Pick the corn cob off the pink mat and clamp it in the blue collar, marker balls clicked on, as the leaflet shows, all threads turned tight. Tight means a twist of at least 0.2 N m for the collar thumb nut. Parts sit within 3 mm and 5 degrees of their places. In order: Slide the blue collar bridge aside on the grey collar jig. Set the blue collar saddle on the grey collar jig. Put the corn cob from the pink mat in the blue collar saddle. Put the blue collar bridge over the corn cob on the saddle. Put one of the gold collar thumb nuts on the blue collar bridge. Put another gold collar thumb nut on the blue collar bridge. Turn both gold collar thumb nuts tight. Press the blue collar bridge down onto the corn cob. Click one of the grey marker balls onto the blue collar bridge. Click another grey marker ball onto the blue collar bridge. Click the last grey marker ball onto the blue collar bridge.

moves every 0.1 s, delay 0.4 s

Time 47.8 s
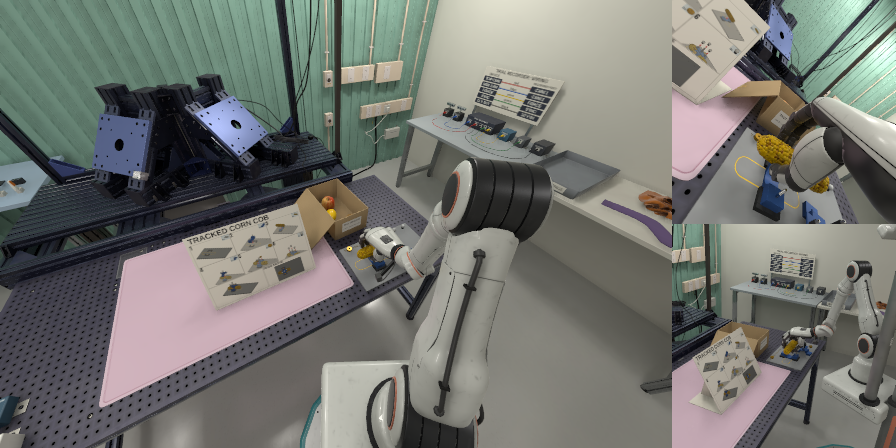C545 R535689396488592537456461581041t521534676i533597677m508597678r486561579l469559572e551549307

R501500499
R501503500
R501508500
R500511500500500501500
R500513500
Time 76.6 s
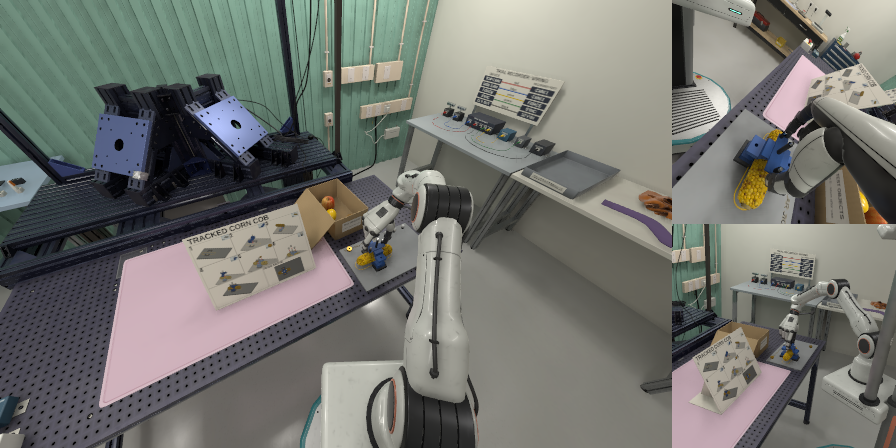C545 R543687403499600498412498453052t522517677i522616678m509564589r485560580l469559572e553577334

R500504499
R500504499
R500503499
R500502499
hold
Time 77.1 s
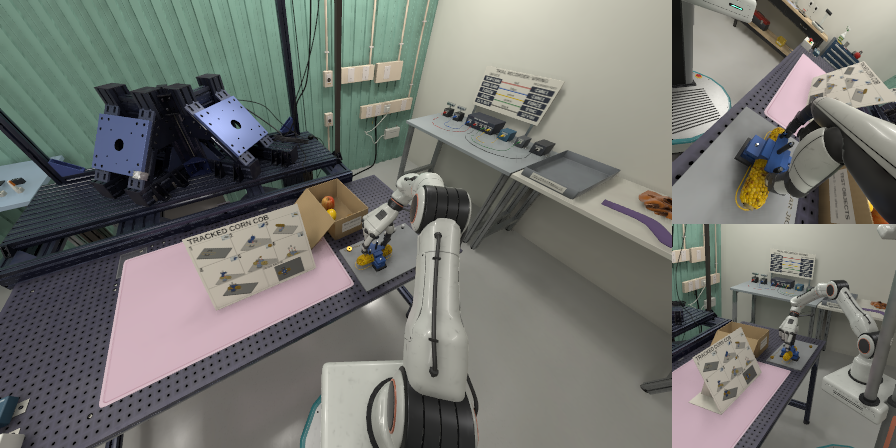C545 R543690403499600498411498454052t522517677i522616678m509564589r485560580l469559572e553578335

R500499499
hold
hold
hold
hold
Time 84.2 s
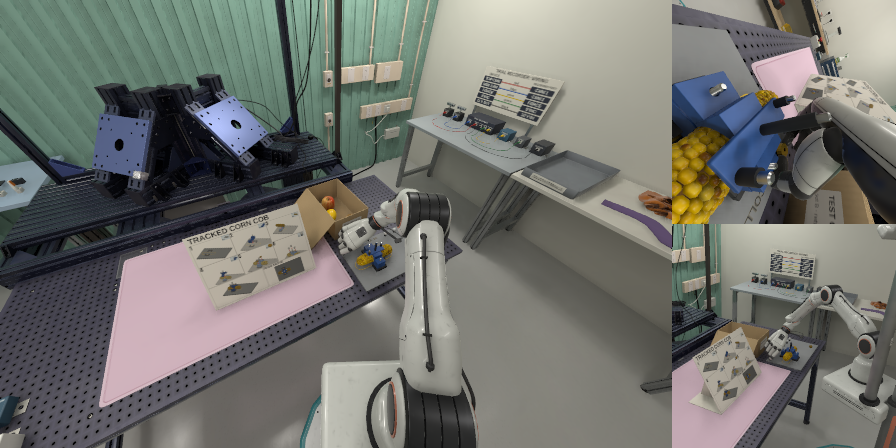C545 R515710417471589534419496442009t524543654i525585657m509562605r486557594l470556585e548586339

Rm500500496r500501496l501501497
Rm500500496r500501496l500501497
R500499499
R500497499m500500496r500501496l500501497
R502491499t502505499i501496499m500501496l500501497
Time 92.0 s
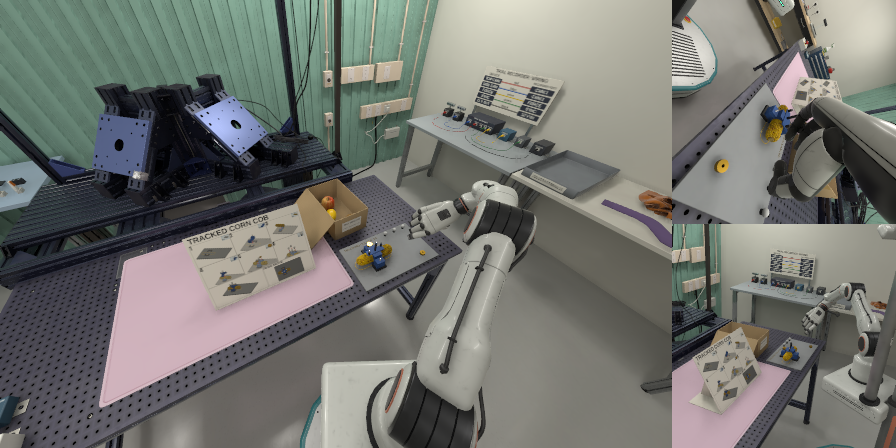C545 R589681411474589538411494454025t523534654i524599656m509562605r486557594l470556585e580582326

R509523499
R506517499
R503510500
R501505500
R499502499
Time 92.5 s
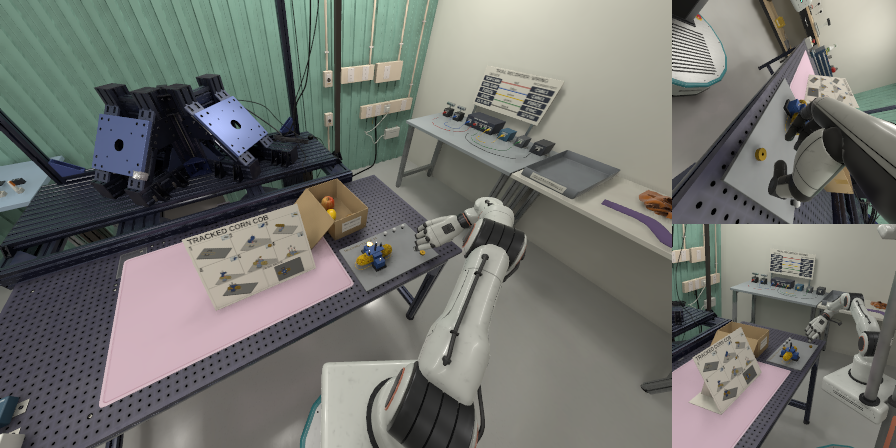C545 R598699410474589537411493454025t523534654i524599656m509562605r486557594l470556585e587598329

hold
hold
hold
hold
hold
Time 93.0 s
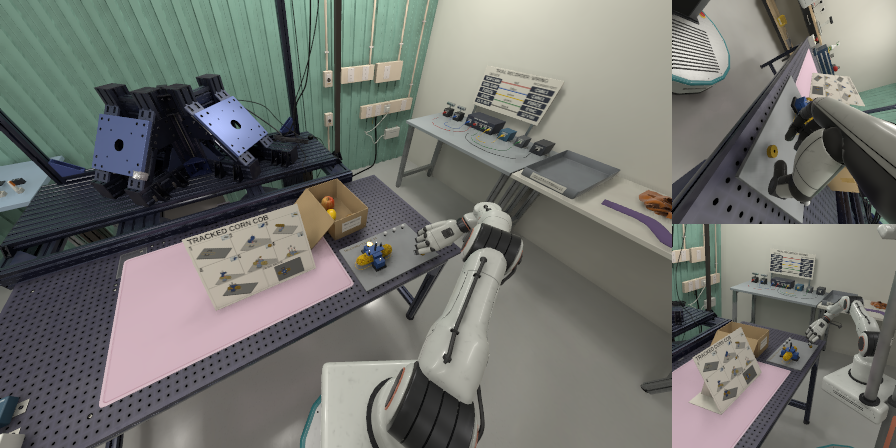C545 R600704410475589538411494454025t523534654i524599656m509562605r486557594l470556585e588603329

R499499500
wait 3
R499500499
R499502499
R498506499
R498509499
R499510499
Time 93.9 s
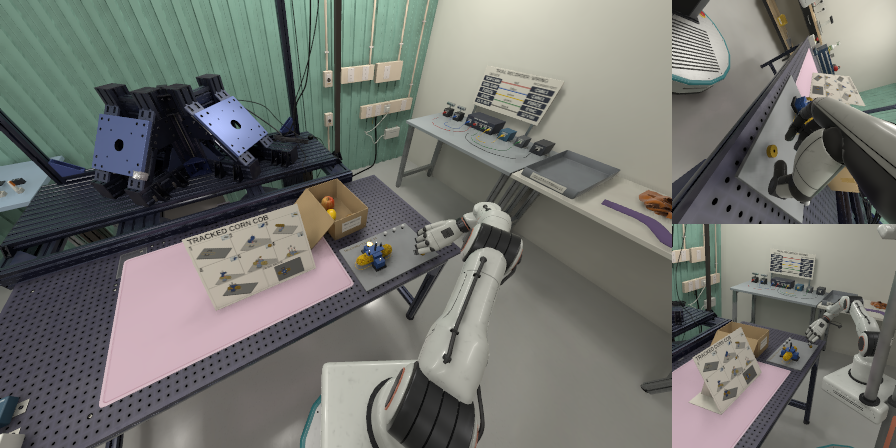C545 R600704410475589538411495454025t523534654i524599656m509562605r486557594l470556585e588603329

R500509499
R499507499
R499504499
R499501500
hold
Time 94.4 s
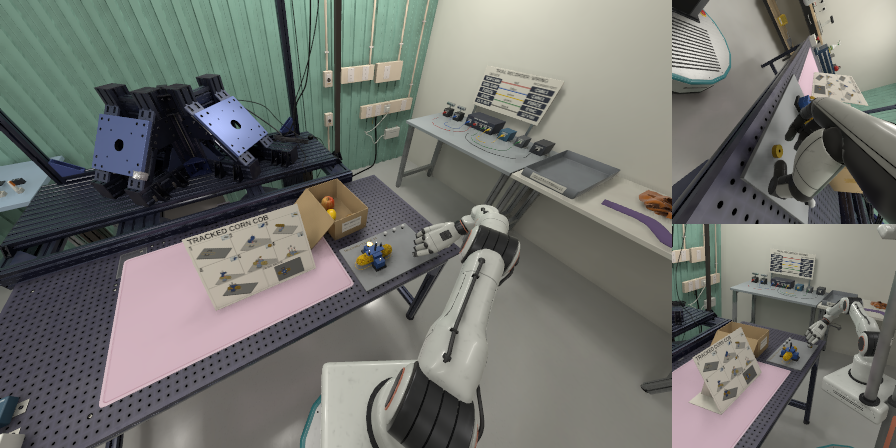C545 R599708410475589538411494454025t523534654i524599656m509562605r486557594l470556585e588605330

hold
Rt501504500i500498500
Rt501506500i501495500
hold
Ri500496500
Ri500496500
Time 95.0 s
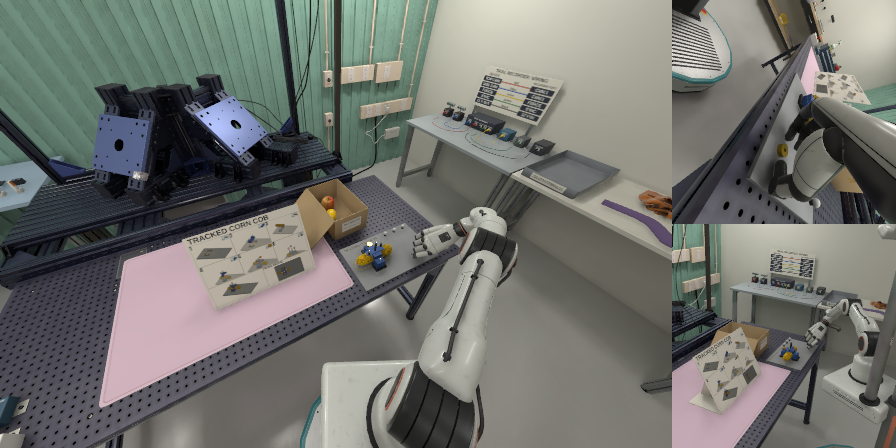C545 R599710410475589538411495455025t523534654i524599656m509562605r486557594l470556585e588607330

Rt500501500i500496500
Rt500502500i500496500
Rt500503500i500496500
Rt500503500i500496500
Rt500503500i500495500
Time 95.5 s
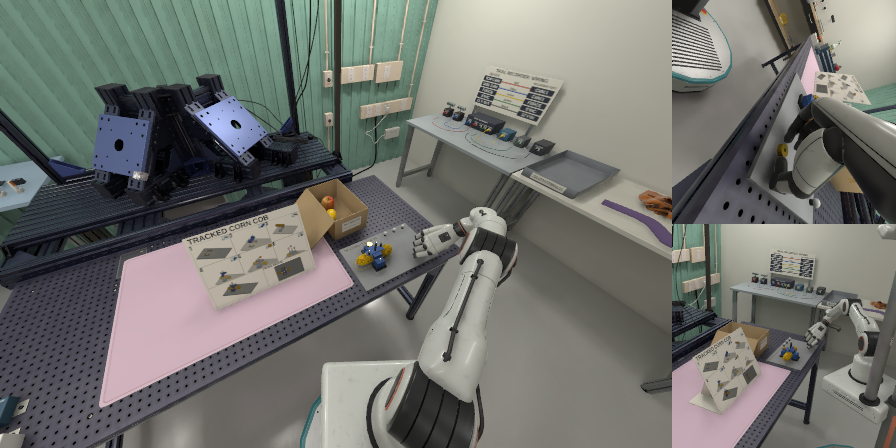C545 R599710410475589538411495454016t524540654i524593656m509562605r486557594l470556585e588607330

Rt500503500i500495500
Rt500499500i500499500
Rt500501500i500499499m499500499r499500499l501500499
Rt501503499i501497498m500500496r500500496l501500496
Rt501505498i501495497m500500495
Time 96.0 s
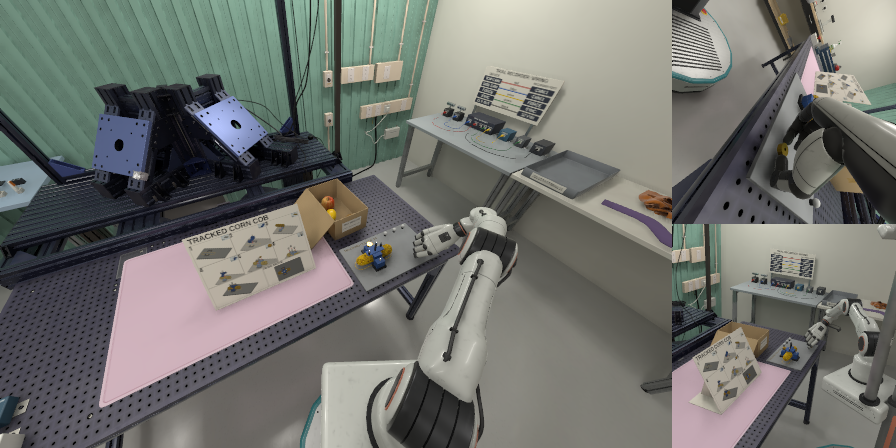C545 R599710410475589538411495454010t524543654i525588656m509562605r486557594l470556585e588607330

Ri501496498m500500495r500500496l501501496
Rt501506498i501495498m500500496r500500496l501501496
R500499499t501505499i501496499m500500496r500500496
Rt501503500i500498500m500500496r500501496l500501497
Rt501502500m500500496r499501496l500501497
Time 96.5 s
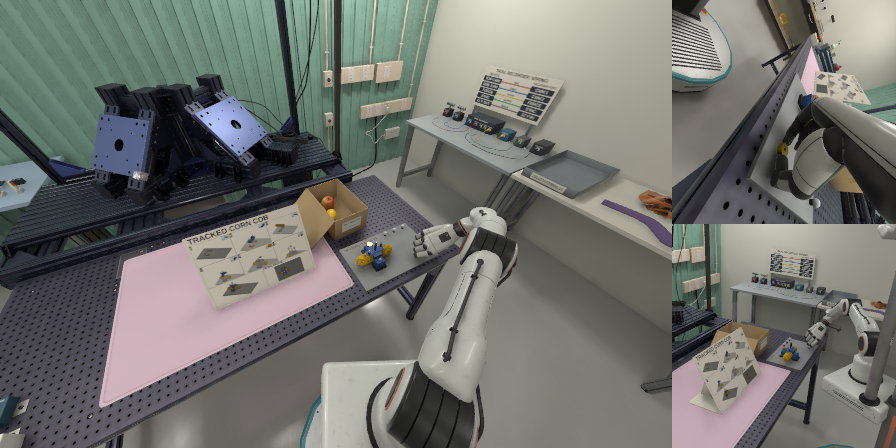C545 R599710410475589538411495454009t524544654i526586656m509562601r486557591l470556581e588607330

R499498499m500501497
R498496499m500500499r499502499
R496493498t500502499m500500501l500500501
R493490497
R489487495
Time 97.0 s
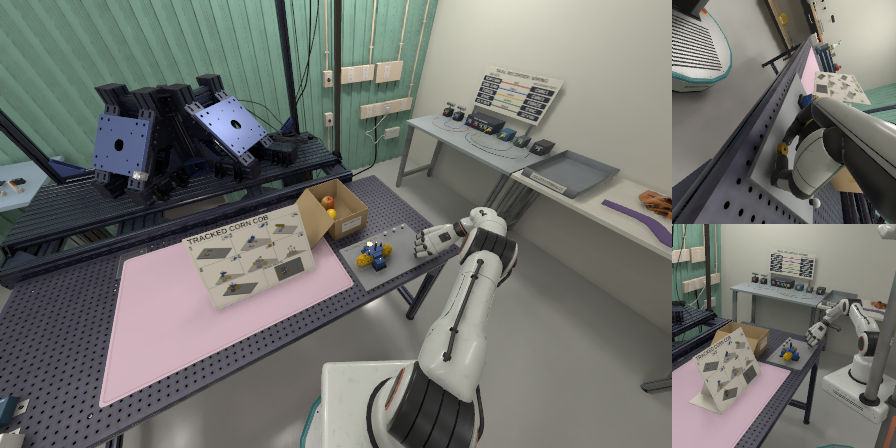C545 R599710410475589538411495454008t524545654i525586656m509562595r486558585l470558576e588607330

R485484495
R479482493
R475481492
R471482490t500503499
R468483489i500497499m500500499r500500499l501500500
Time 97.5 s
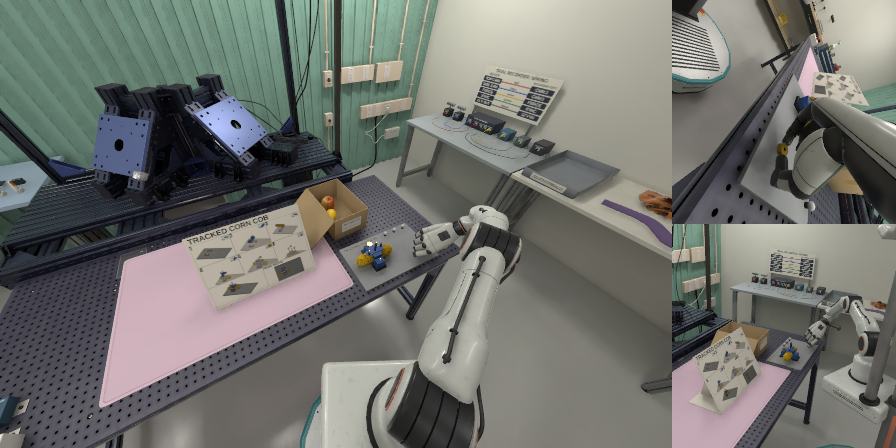C545 R597707409475589538411495455009t524544654i525586656m509562595r486559584l469558576e587601329

R466484489l501500499
R465485488t501504499
R463488487m500501498r500501498l500501498
R462490487499499501500t501505498i501496498m500501497r500501497l500501498
R461493487i501495498m500501497r500501497l500501498
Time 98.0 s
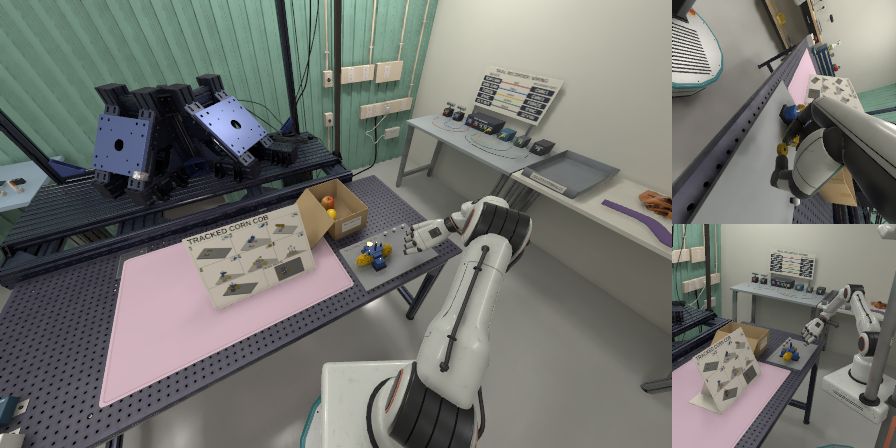C545 R583698405476589538411495455009t524544654i525586656m509562594r486559584l469558576e580583327

R462496488t501506498m500501498r500501498
R466499489m500500498
R471501490t501506498i501494498r499501499l501500499
R479502492m500500499
R485502494
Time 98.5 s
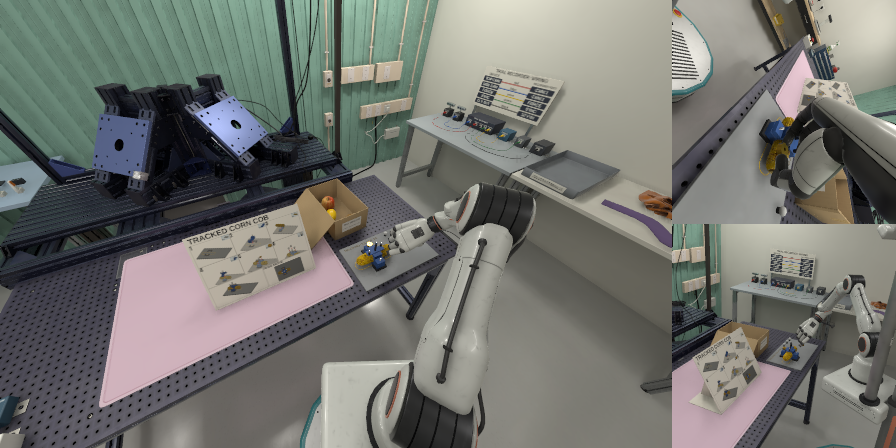C545 R562692399476589538411495454008t524545654i525585656m509564591r486560581l469559574e569569323

R491502497
R496502498t500504499i500496499
R499501499t500503499i500498499m500500502r500500501l500500501
R500500499m500499503r500499502l501499502
Rm500499504r500499503l501499503
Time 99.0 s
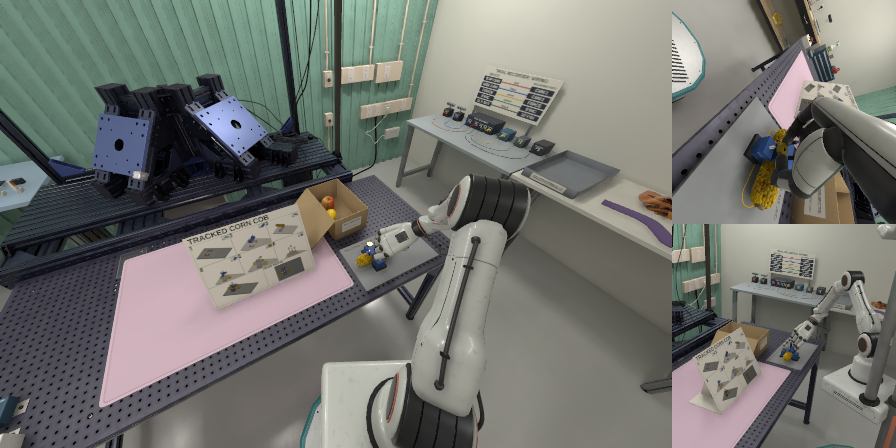C545 R548693395476589538411495454008t525545654i525585656m509564589r485561580l469559572e563564321

Rm500499503r500499503
hold
R500500498
hold
R500502498
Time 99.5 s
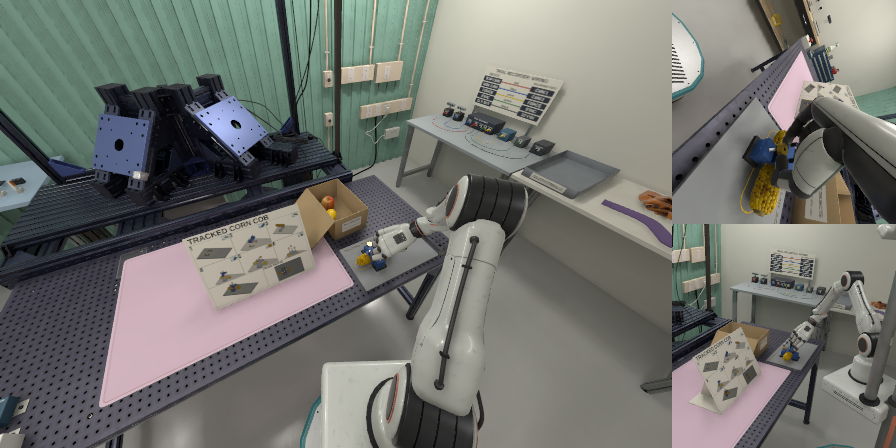C545 R547694395475589537411494454008t524545655i525586657m509563592r485560582l469558574e563564321

R500504499
R500505499
R500505499m500500501r500500501l501499501
R500505499
R500505499500500499500
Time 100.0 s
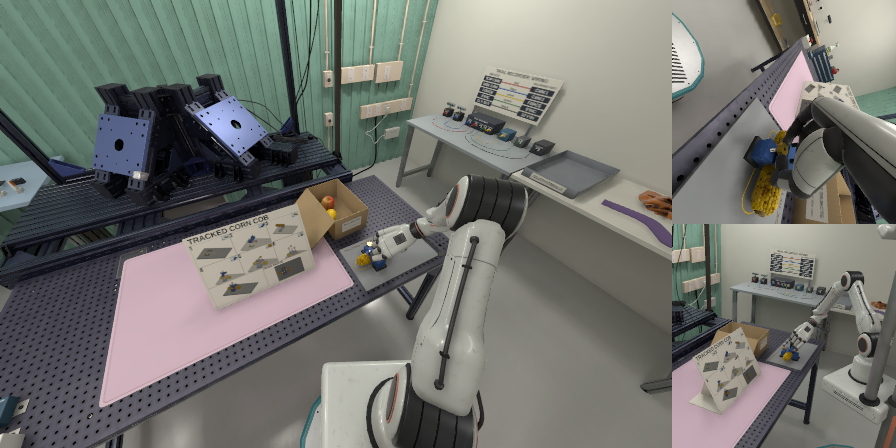C545 R547695394475589537411494454008t524545654i525586657m509563594r486559584l469558576e563564322

R500504499
R500504499
hold
R500498499i501496499r500500499
Rt501503499m500500499r500501498l500501499
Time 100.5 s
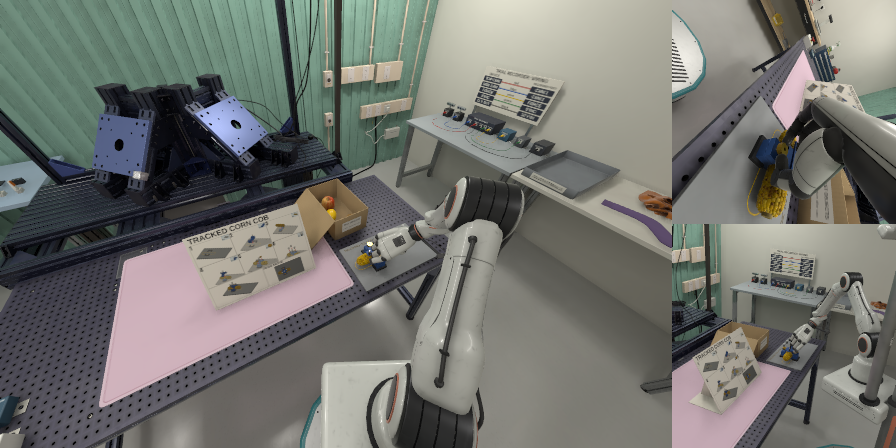C545 R547698394476590537411495454008t524545654i525586657m509563594r486559585l469557577e563566323

Rm500500498l500501498
R500499499r500501498
hold
hold
Rt500502499i500498499
Rt500501500i500499500
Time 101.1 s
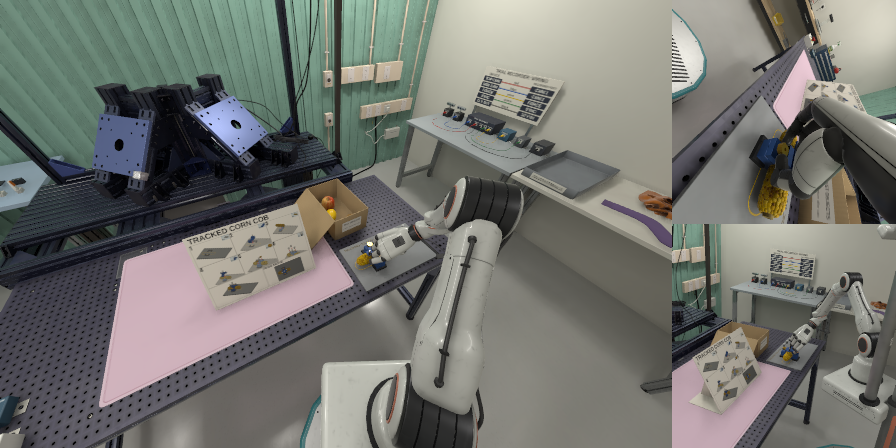C545 R547698394476590537411495454008t525545654i525586657m509563593r486560583l469558575e563566323

Rt500499500i500501500
Rt500498500i500502500
Rt500497500i500502500
Rt500497500i500503500
Rt500493500i499508499m500499504r500499503l500499502
Rt499491501i498511499m500499508r500501505l500500504
Rt499493500m500500509r500501506l500499505
Rt499497500m500500508r499501505l501500504
Ri500501500
Rm500500503r500499502l501500502
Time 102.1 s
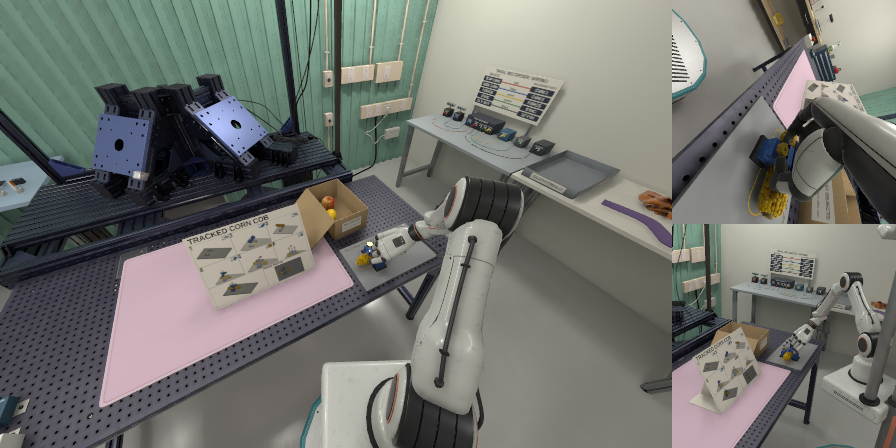C545 R547698394476590537411495454018t524538654i525593657m509562595r486559584l469557576e563566323

Rr500499502l500500502
R500497499l500500502
R500494499r500499502l500499502
R500491499499501501500
R500490500497503501500t499496505i499504505r500499501l501499501
R500488501496505502500t497492513i498510515r500499501l501499501
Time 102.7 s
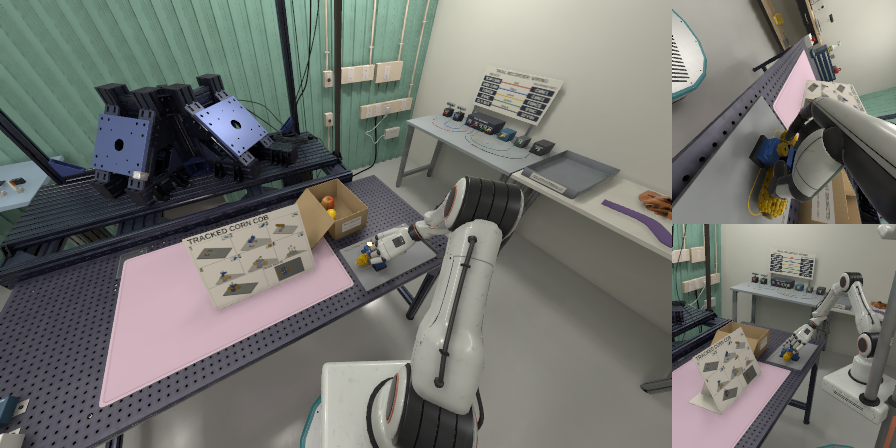C545 R547698394476590537411495454026t523534655i524600656m509562605r486560590l469557582e563566323

R499485501495508503500t498488519i498510520r500499501
R499484501494510503500t500486516i499516515r500499501
R499485501492512503500t502488508i500511506
R499486501491514504500t501493502i500508501
R499486502491515504500t502496500
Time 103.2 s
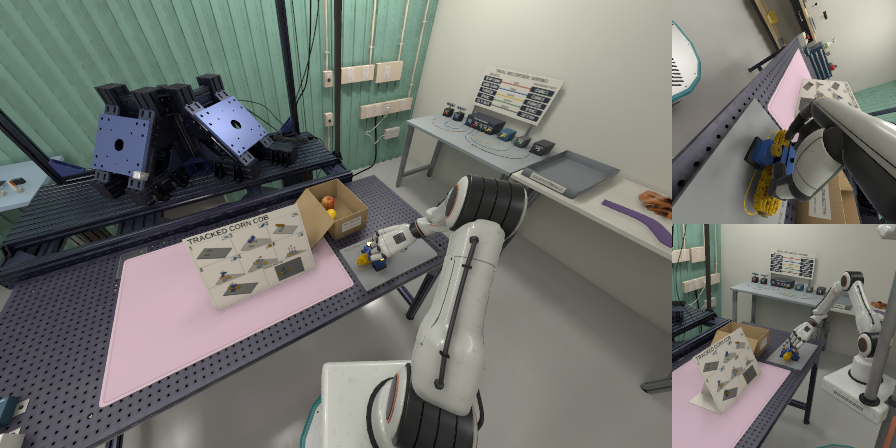C545 R547694394476591535410492458032t522530660i522605663m509562605r486558593l469556584e563565322

R499487502491514503500t501496500
R499487502491514503500t500497500
R499486502491515503500t498499500
R499486502491515503500
R499487502491515502500
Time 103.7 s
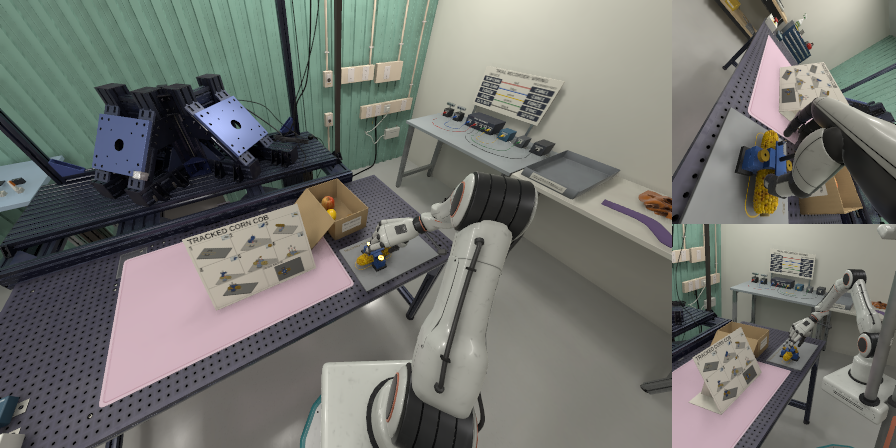C545 R547686395478594526403482483056t522514676i521621678m509562605r486558594l470555584e563561318

R499488503492515501500
R498489503492515501500
R498491504492514501500
R497494505492513500500
R497498505493513500500
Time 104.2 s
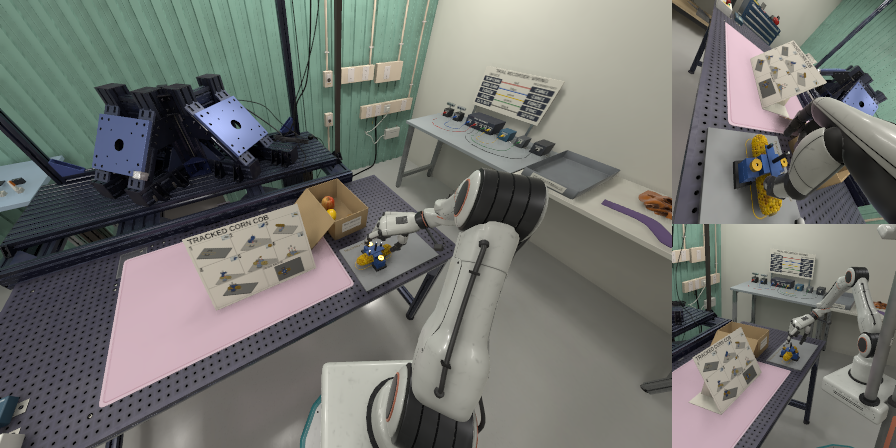C545 R547679396479597515404477515059t522511676i521621678m509562605r486558594l470555584e562557315

R497501505493514500500
R497504505493514499500
R497506504493513499500
R498508503494513499500
R499509502493514498500
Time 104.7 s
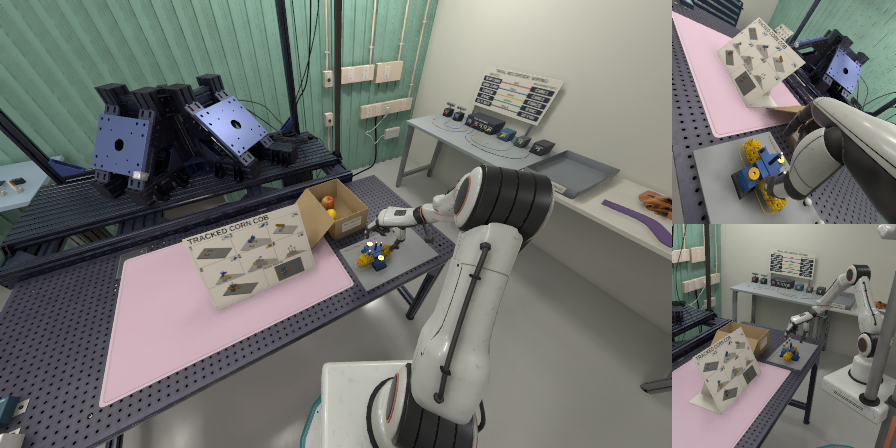C545 R545676399481598505412480544059t522511676i521621678m509562605r486558594l470555584e559554312

R499510502493514498500
R498511502494513498500
R499512501495511497500
R499512501496509497500
R499511500497507498500
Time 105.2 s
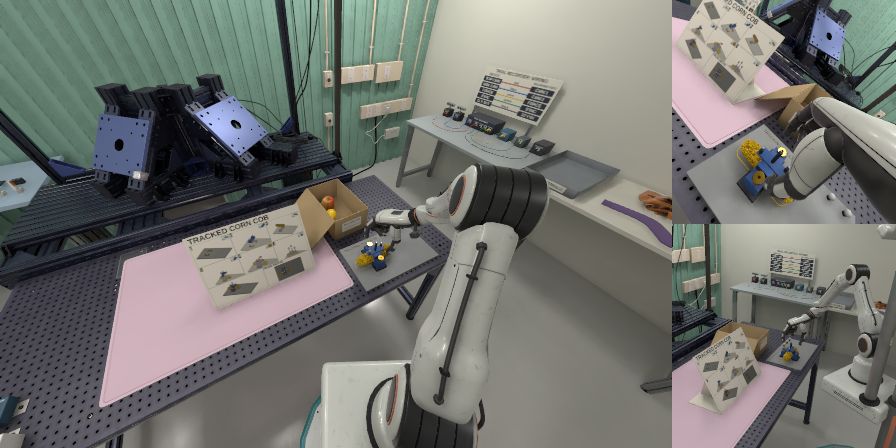C545 R544680401482598495427490568059t522511676i521621678m509562605r486558594l470555584e557554312

R499510500498505499500
R500508500499503499500
R500505500
R500502499
R500501499
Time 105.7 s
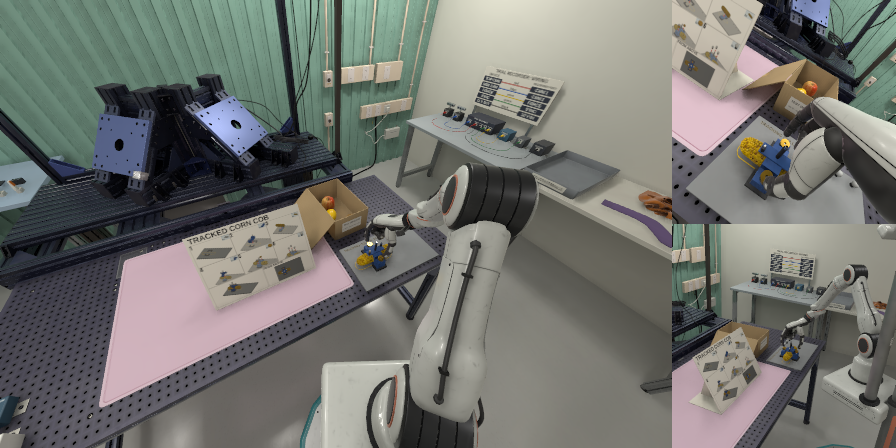C545 R544687401484598488442500581059t522511676i521621678m509562605r486558594l470555584e555554314

R500500499
hold
hold
R499500500500489501500
R499502501500480501500
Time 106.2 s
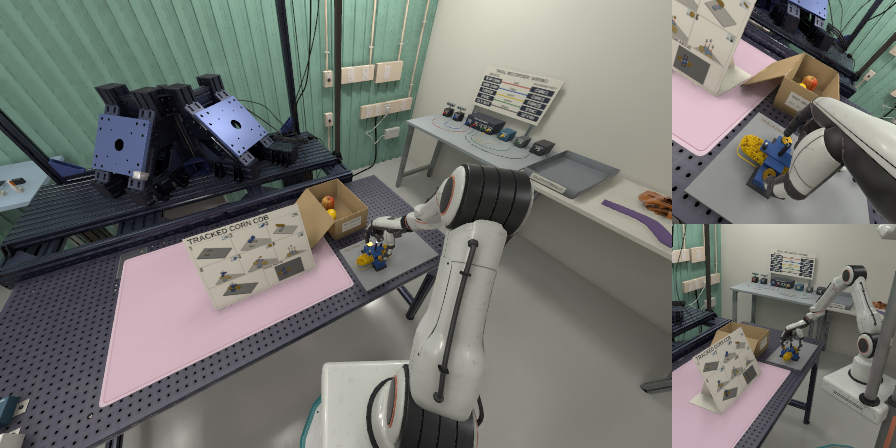C545 R544690402484598488444501583059t522511676i521621678m509562605r486558594l470555584e555555315

R500507500500486501500
R500510499500497501500
R500508498500511501500t500500501
R500505498500522500500
R501501497501527500500t504504501
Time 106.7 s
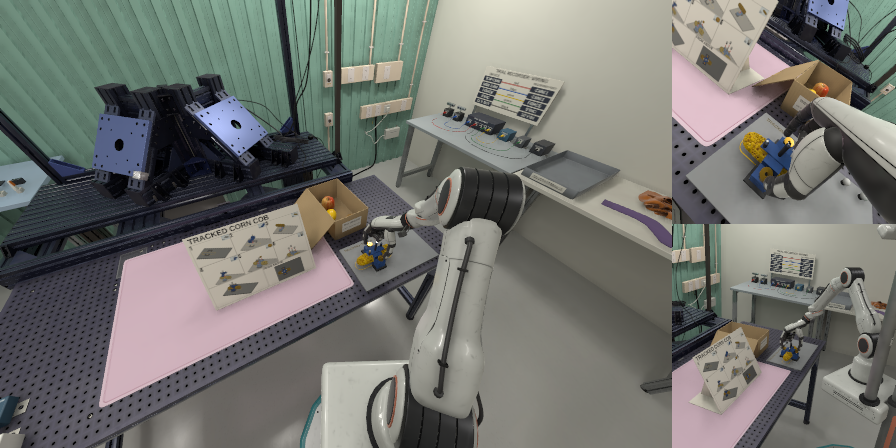C545 R544691402486598485430501572059t522511676i521621678m509562605r486558594l470555584e556559318

R500499497501529500500t505508501i499495500
R500499497500529499500t507511501
R500498498500527499500t508513501i499490501
R501493498500518499500t506514501i500490501
R501489498500506499500t503512500i500490501
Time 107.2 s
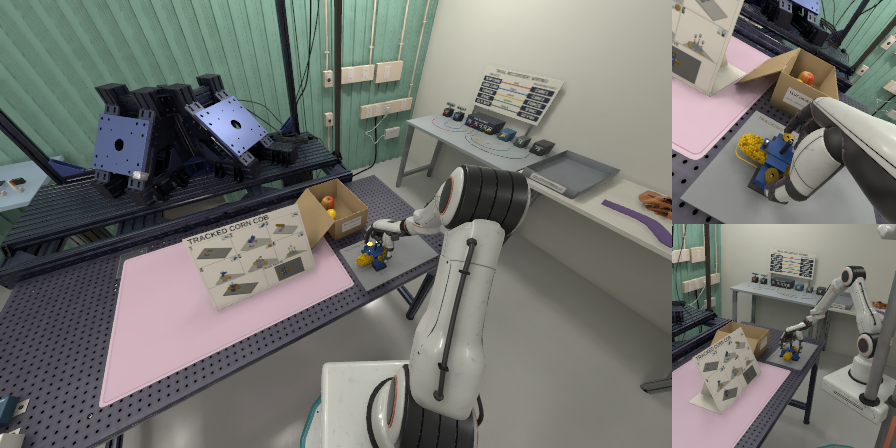C545 R544694402482598490454500589070t516503676i522628678m509562605r486558594l470555584e555557316

R500490500501490500500i501492500
R499494500500478500500t498501500
R500498500500472500500t497495500i501499500
R500499500500470500500t495494500i500503500
R501501500500471501500t494495499i500504500
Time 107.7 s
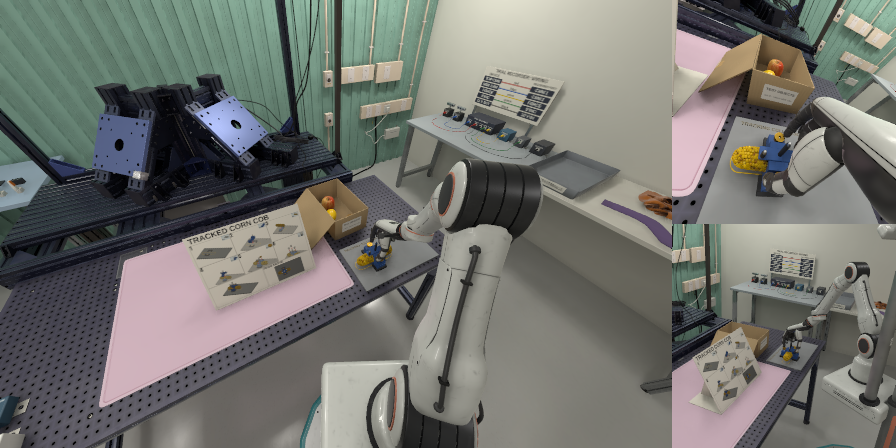C545 R544691402480598496482501598052t525517677i520619678m509562605r486558594l470555584e551550309

R500503499499475501500t497497500i500504500
R500507499499485501500t500499500i500503500
R500510499500497501500
R501508498500511501500
R500503498500522500500t501503500
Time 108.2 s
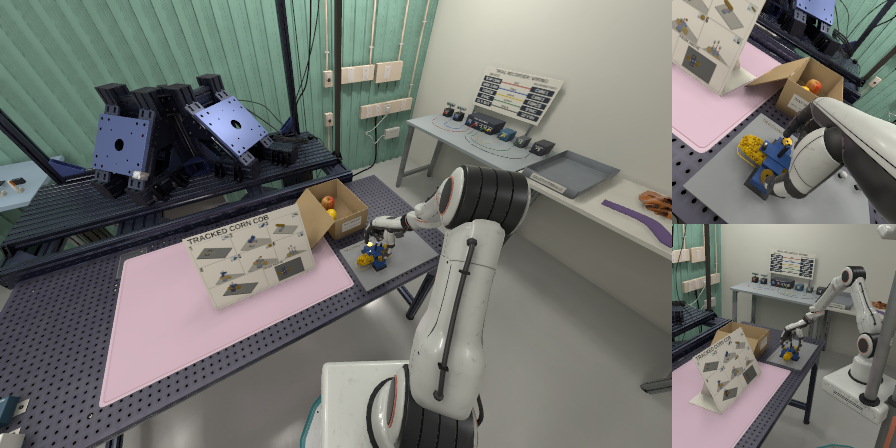C545 R544691402485598487436500577058t521511677i521619678m509562605r486558594l470555584e556557316

R500499498501527500500t503505500
R500500498500529500500i498496500
R500499498500529499500t509510501i498493500
R500498497500527499500t510513501i499491500
R500493497500518499500t508515501i500490500
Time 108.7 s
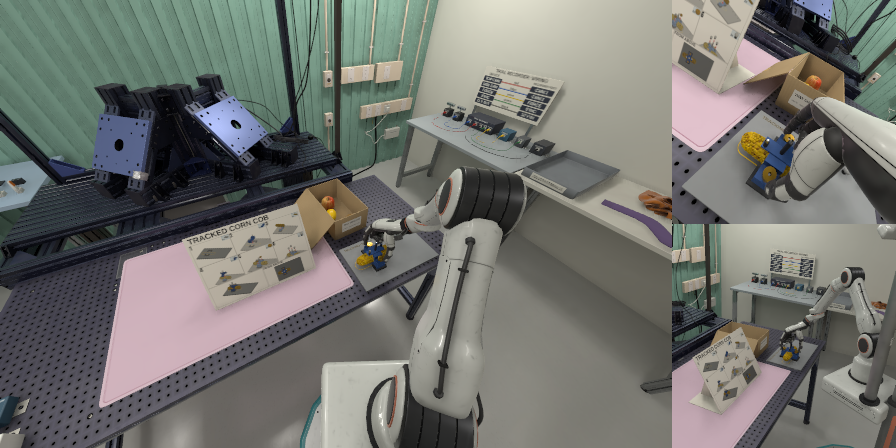C545 R544694402483598488445501584067t515505676i523626678m509562605r486558594l470555584e556558318

R500489499500506499500t504512500
R499490500501490499500t500507500i500492500
R499494500501478500500t497498500i501495500
R500497501500472500500t496494500i501500500
R501499500499470500500t495493500i501504500
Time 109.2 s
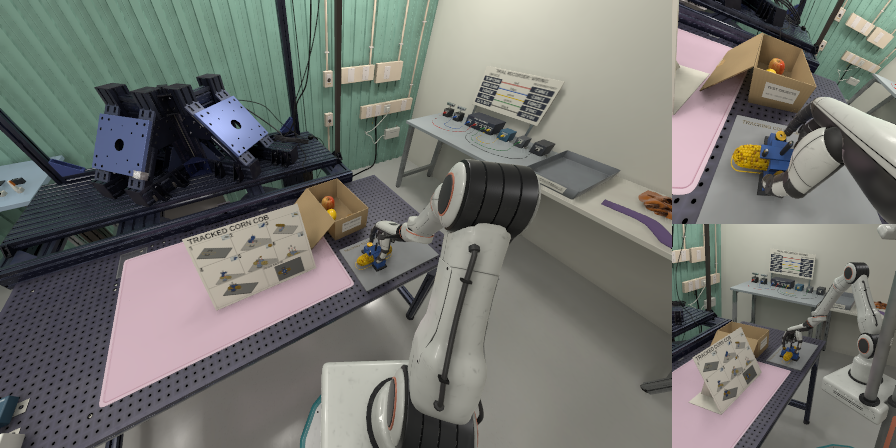C545 R544692402479598496484501599056t526515677i520622678m509562605r486558594l470555584e551551310

R501501499499471501500t494494500i500505500
R500503500500475501500
R500507499500485501500t500499500
R501510498500497501500t501501500
R501508498500511501500
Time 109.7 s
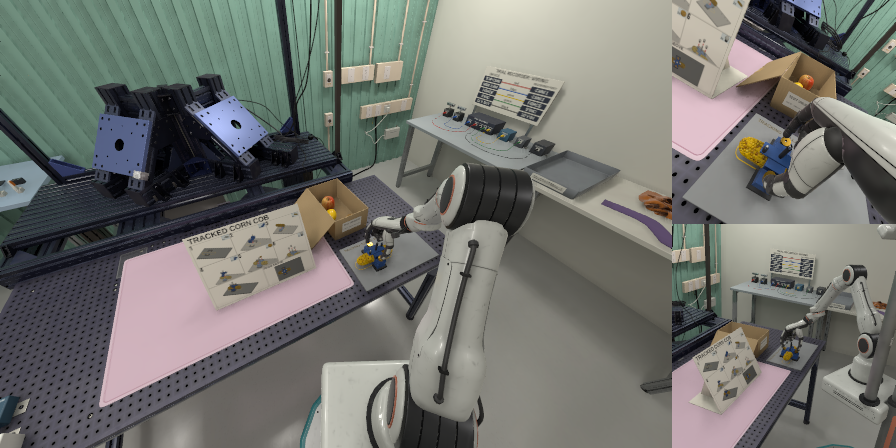C545 R544690402484598488443501582057t522512677i522619678m509562605r486558594l470555584e555555314

R500503498500522500500
R500500498500527500500t503504500
R500500498500529500500t507506501
R500499498500529499500t508510501i498493501
R500498497500527499500t509513501i498491501
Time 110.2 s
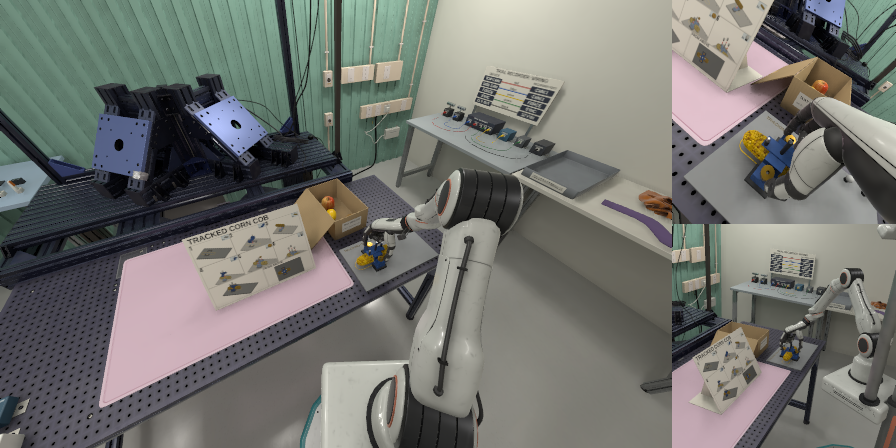C545 R544694402484598487437500578064t517508676i522624678m509562605r486558594l470555584e557560319

R500493498501518499500t506514501i499490501
R500489499501506499500t503512500i500491500
R500489500500490499500i501492500
R499494500500477500500t498500500i501496500
R500498501500472500500t496494500i501501500
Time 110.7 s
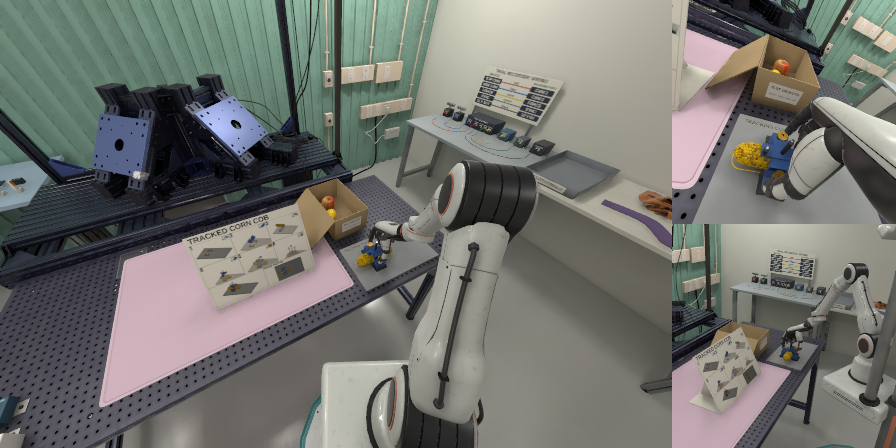C545 R544694402479598495482501598063t524509677i520625678m509562605r486558594l470555584e552552311

R501500500500472500500t495493500i500505500
R501500498499482501500t496494500i500505500
hold
R500499499t500499500
hold
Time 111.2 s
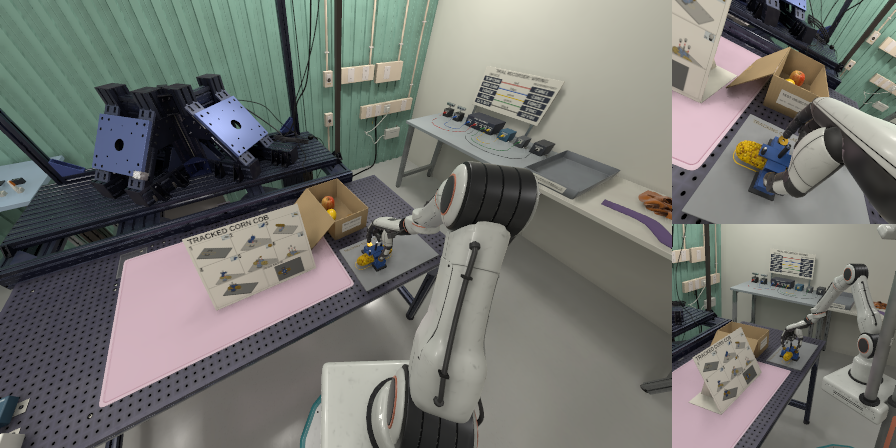C545 R544690402483598490453500588053t524515677i521617678m509562605r486558594l470555584e554553312

Rt501501500
hold
hold
R501500499
hold
R500499499
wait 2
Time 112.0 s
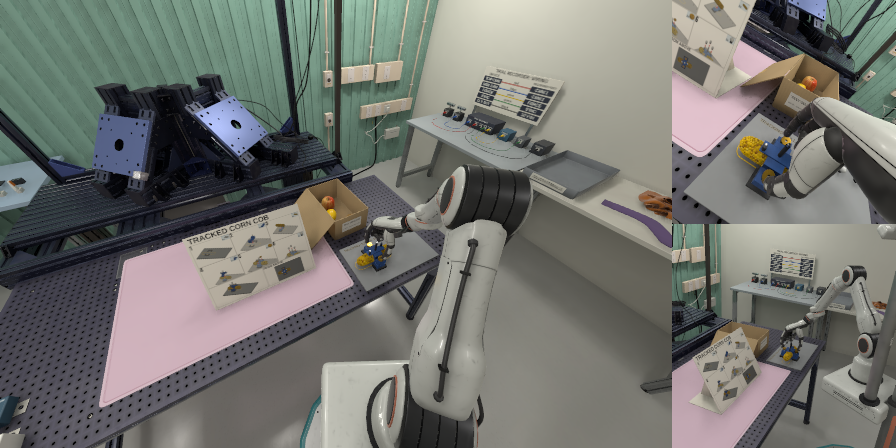C545 R544690402483598488444501583059t521511677i521621678m509562605r486558594l470555584e555556315

R500501499501489500500
R500503500501480500500
R501507500500486500500
R501510499500498500500
R500508498500511500500
R500504498500521500500
